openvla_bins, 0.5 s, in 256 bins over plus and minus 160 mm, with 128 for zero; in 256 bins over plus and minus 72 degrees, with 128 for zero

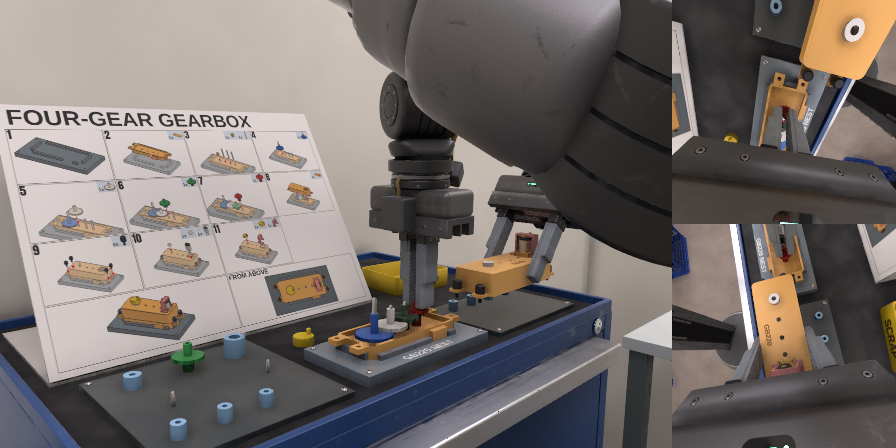R 220 54 722, -43 87 -25, -66 -11 74, 53. L 92 80 646, 0 99 15, 67 11 -74, 8. Camera 229, 0 -99 -15

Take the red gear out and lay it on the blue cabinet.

128 128 128 128 128 128 103 128 117 126 128 128 128 1
